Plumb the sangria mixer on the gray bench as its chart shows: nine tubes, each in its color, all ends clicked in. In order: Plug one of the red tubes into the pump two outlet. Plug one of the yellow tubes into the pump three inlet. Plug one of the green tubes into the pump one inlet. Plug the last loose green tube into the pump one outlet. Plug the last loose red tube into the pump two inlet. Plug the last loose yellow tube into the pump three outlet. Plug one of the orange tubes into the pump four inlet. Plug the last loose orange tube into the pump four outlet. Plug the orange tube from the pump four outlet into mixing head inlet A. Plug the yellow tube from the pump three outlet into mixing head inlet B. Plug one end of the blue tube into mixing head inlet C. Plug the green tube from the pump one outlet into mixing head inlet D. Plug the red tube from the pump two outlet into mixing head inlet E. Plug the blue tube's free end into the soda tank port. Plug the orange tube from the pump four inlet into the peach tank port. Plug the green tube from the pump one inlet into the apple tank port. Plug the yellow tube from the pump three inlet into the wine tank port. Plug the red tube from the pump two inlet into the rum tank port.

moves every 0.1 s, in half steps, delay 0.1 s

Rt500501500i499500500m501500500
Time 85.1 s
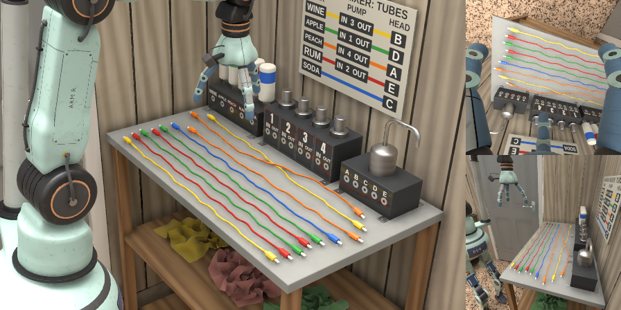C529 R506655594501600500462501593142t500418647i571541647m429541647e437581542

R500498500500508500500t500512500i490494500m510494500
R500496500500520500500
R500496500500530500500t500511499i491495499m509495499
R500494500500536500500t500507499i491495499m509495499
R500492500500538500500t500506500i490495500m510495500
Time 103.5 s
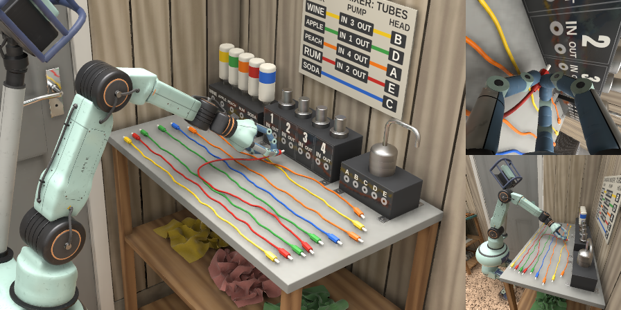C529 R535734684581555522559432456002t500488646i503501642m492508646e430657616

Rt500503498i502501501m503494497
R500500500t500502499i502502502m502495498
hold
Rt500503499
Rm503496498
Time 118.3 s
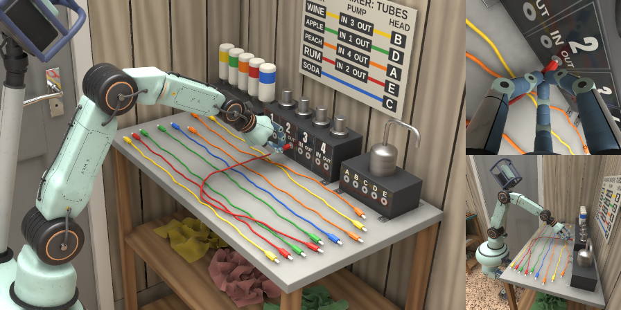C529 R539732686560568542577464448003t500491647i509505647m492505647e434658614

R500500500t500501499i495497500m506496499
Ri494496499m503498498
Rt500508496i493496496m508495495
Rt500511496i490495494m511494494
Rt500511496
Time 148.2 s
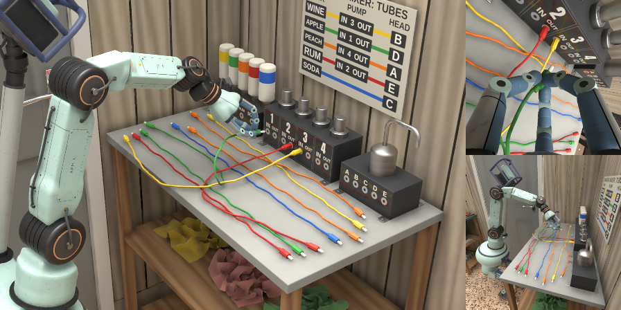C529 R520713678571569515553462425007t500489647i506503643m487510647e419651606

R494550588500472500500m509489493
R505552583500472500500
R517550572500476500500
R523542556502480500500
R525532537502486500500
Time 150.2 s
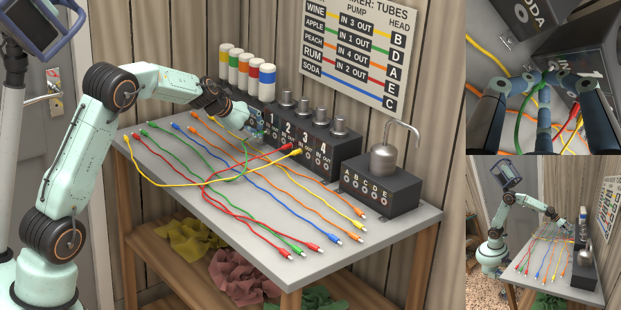C529 R525732712563566541574462445010t500488647i509505645m486510647e433660623

R509498502522500515500
R507500504500500500500
R504502507478500485500t500505497i499499499m507493496
R502502508470500478500t500506497i498499499m508493496
R502500508468500477500t499507496i497498498m509493495
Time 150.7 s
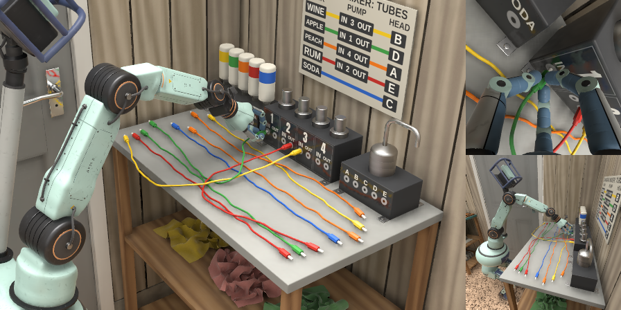C529 R526732712561566544576468443010t500488647i509505645m486509647e434661623

R502500510468500477500t499508496i496498498m510492494
R502502510473500480500t499508496i496498498m511491494
R505500505494500493500t499508496i497498498m511490493
R506498499517500510500t499508496m511491494
R508498498522500515500t499508496
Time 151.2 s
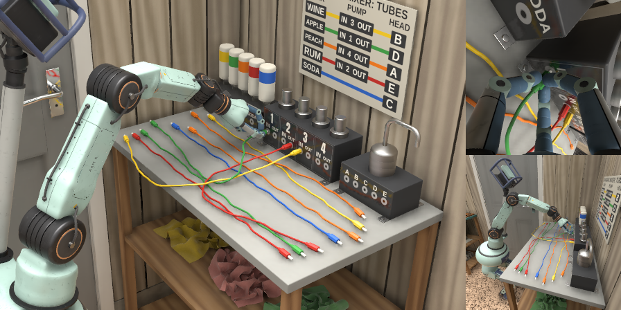C529 R527733714571564531569446452007t500489646i506504643m486509647e434663628

R506498501519500512500
hold
R504500501504500501500
hold
hold
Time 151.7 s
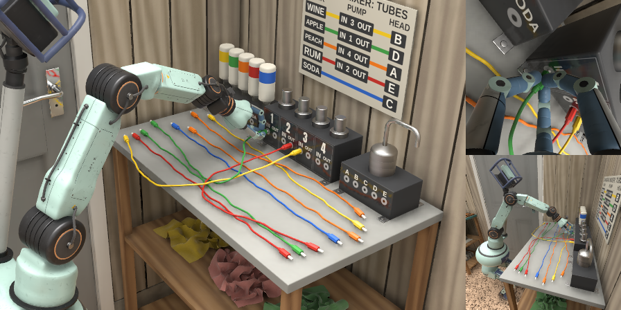C529 R527732713565565539573459446006t500489646i506503642m486509647e435662625

R500500502t499506497i499500500m508493496
R498500500t500502499m503498499
R498500499500500502500t500499500i501501500m499500500
R497500495499498502500t500497500i503502500m497501500
R491498490499496504500t500496500
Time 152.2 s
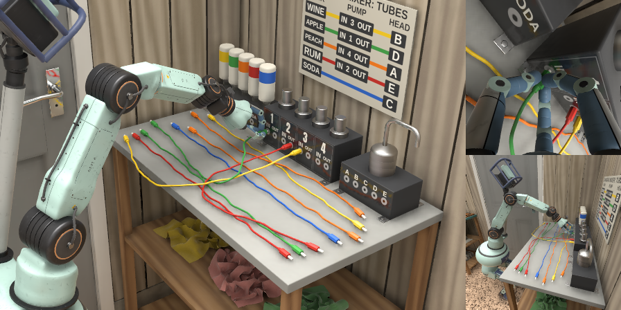C529 R527732713565565539574460446008t500488646i505503642m486511647e434662625

R487498487501496504500i502501500
R487498487501496506500t500497500i502501501
R489500488t500498500i504502503m501499500
R494500493501498504500t500498500i506503503
Ri506503503
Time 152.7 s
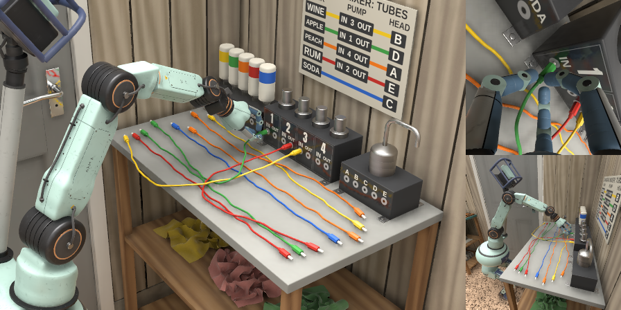C529 R524732710561568541577463448014t500484646i508505642m484511647e433660622

R498500500500500500500
Ri503502501
Ri502501501m499499500
hold
Rt500504501i497498501m505496500
Rt500504500
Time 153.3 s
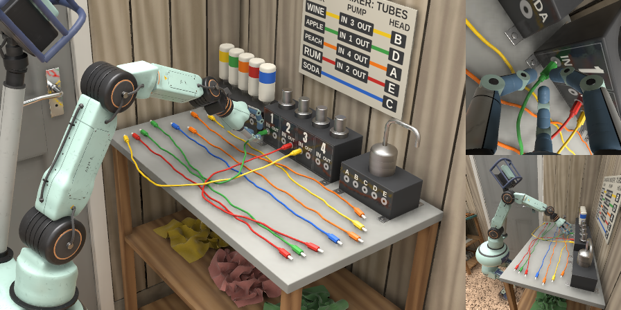C529 R524732710560568542577463448020t500482646i515509646m484510647e432659621

R500502498t500505500i496498500
Rt500506500i495497500m506497500
Rt500505500i495497500m505497500
Rt500505500i495497500m505497500
Rt500506500i495497500m506496499
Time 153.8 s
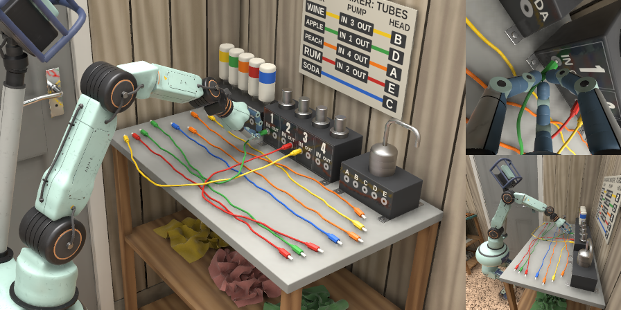C529 R523732709560568542577463448006t500490647i510506647m491505648e432659621

Ri495497500m503499499
Rt500503499i494497499
Rt500501498i495498499
Rt500509495i491494494m512493493
Ri491495494
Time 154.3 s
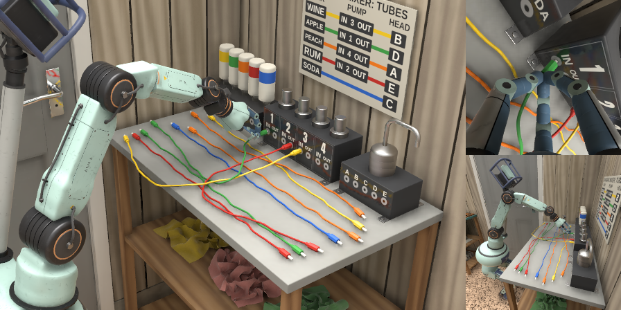C529 R523732709560568542577463448001t500492648i506504648m492505648e432659621

hold
hold
hold
R502500501503500503500m510494495
R502500501505500505500
R507498503507500504500
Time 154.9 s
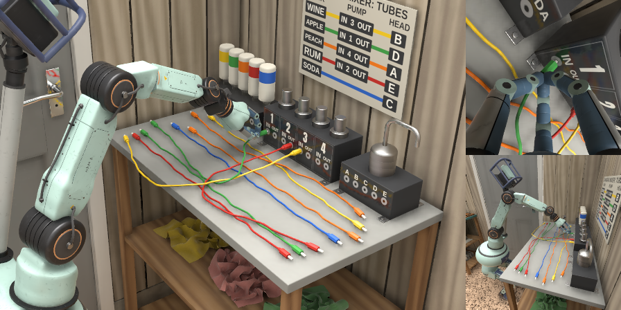C529 R523732709560568542578465448000t500493647i506504647m493504647e432659621

R510498506507500504500t500508497i490494494m511494494
R514498509505500503500t500509496i489493493m513494493
R517498512t500511495m514493492
R516498515492500494500t500512494i488492492m516493491
R516498517482498486500t500513493i487492491m518492489
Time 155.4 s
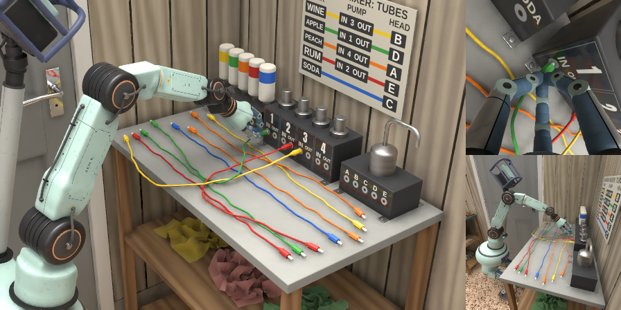C529 R525731710557569545579470446000t500492648i505503647m492502649e434660621

R515500519479498482500
R514502517482500484500t500511495i490494494m515494492
R513502513497500495500t500508496i493495495m513495493
R514502509514500507500
R509500502516500509500
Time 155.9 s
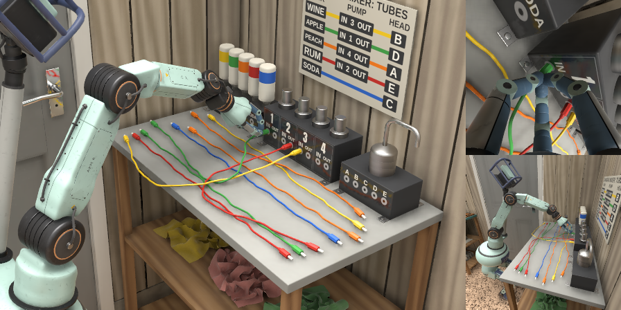C529 R526731712563569536576455452000t500493648i504504647m490502649e434662625

R499500496511500504500
R497500497506500501500
Rt500508496
Rt500508496i491493494m513494493
Rt500509495i490492493m514493491
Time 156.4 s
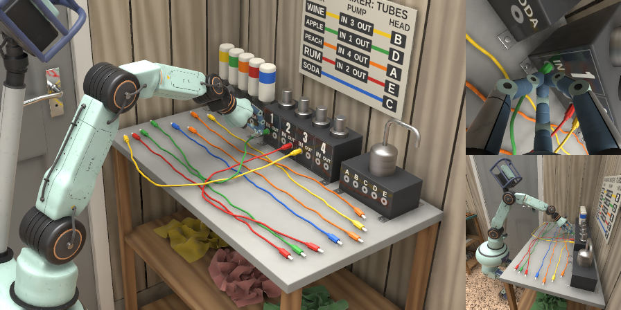C529 R526730711560568541577463448000t500494647i505505647m492503648e434660622

hold
R498500500t500503497i495495496m509496494
R496498499t500493499i506501498m497503497
R493494496t500486500i513505500m490507499
R490492492t500486500i513506500m490507499
R485486489m491506501
R478480487500498502500t500496500
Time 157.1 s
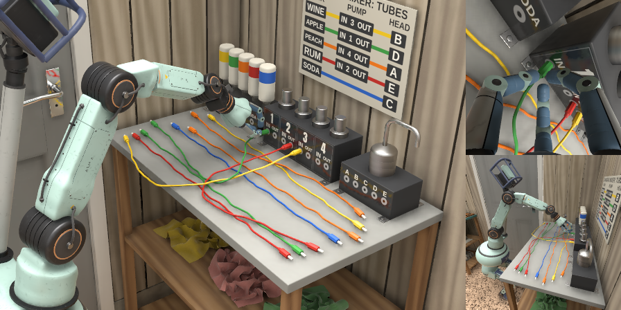C529 R524729710560568542577463448017t500483646i514508646m486508646e432659621

R472476484500494502500
R465472483499488502500
R458474487497482503500
R453478492497478503500
R448482496497474505500
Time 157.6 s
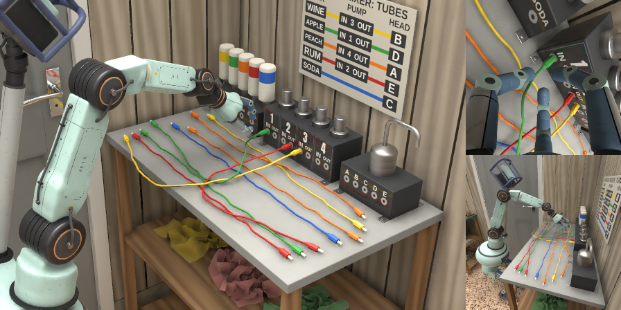C529 R516723706556569546582464455026t500479646i518510646m482511647e426655614

R444486499495470505500
R443490503495466505500
R444494507495464505500
R445494509495464505500
R443496511495464503500
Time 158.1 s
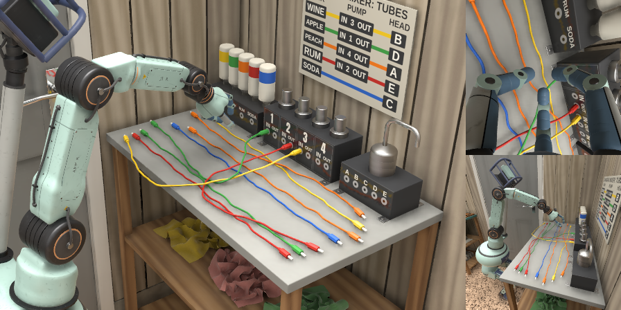C529 R501719707539573556592465481026t500479646i518510646m482511647e421651608

R443500511497464503500
R445502511497462503500
R447502512497462503500
R447502512499464502500
R447504512498464500500
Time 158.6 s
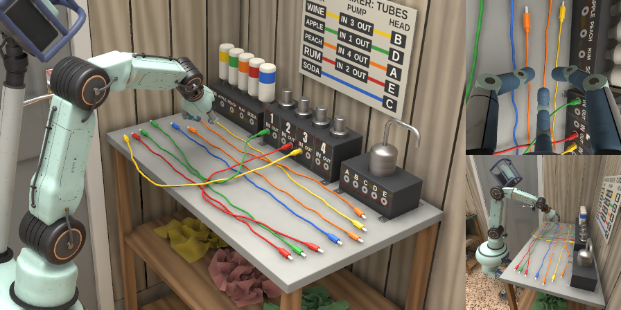C529 R486719709519576562594467512026t500479646i518510646m482511647e419651606

R447504512500462500500
R452506513500464502500
R451506511502464501500
R451506511502462501500
R454506513502464501500
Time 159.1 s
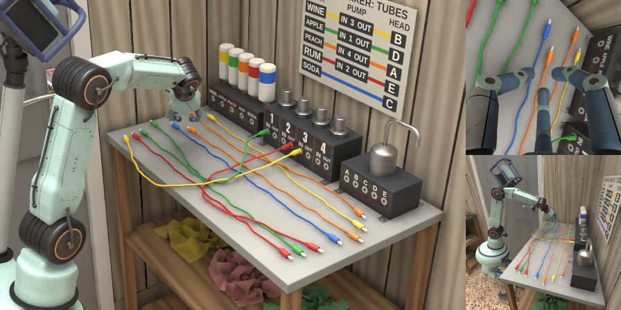C529 R471721713497576564584467543026t500479646i518510646m482511647e420651607

R454508515504464501500
R454510515507464503500
R454512515507464503500
R456514514505464503500
R457520516505464505500
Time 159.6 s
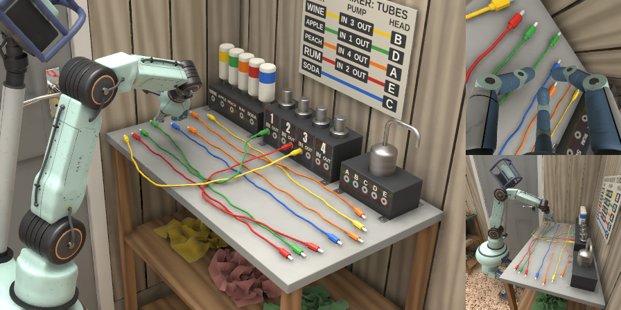C529 R458723717474574563566466567026t500479646i518510646m482511647e423653611

R459524520507464504500
R462532523505468505500
R469538524505472505500
R477540524503480503500
R488534519502488501500
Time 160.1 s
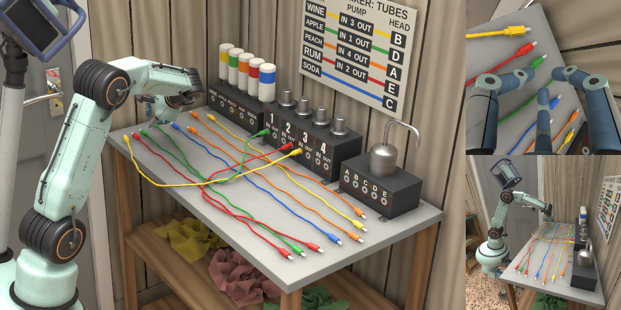C529 R445731722451569553540464584026t500479646i518510646m482511647e429658621

R494520512
hold
hold
hold
R494504508
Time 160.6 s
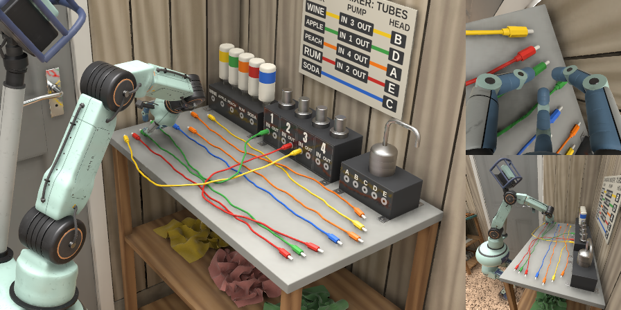C529 R443735725448568551536463586026t500479646i518510646m482511647e431661625

R485510514500498500500
R481514517
R485516514
R492518508
R497520503
